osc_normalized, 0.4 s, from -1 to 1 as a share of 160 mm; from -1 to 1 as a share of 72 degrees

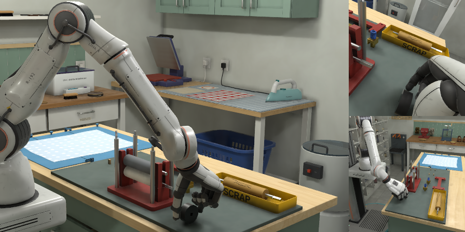R 502 -267 50, -2 27 -96, 100 -4 -3, 46, tips 21 20 176, 21 113 178, 8 62 105, -14 57 94, -30 56 85. Base. Camera -561 -1324 660, 67 71 -21, 73 -68 1

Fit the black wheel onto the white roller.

[0.000, 0.000, 0.000, 0.000, 0.000, 0.000, 0.63, 0.000, 0.088, 0.000, 0.001, -0.097, 0.000, 0.000, 0.000, 0.000, 0.000, 0.000, 0.000, 0.000, 0.000, 0.000, 0.000, 0.000, 0.000]
